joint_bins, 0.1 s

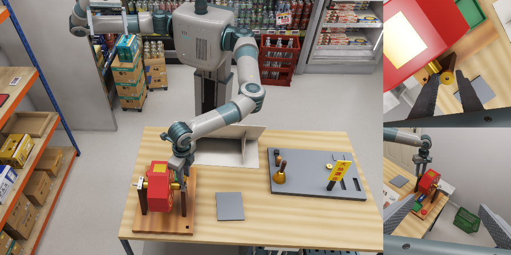R joints 91 53 -29 129 -86 89 24, 511 -199 610, 66 56 -51, 72 -66 20, 128. L joints 90 30 -86 60 -92 93 -62, 772 288 221, 1 0 -100, -100 3 -1, 35. Torso joints 808. Base. Camera 1337 666 1216, -60 -35 -72, -48 88 -3

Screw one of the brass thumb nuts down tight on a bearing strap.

128 128 128 128 128 128 128 255 128 129 129 129 128 128 170 70 128 128 128 128
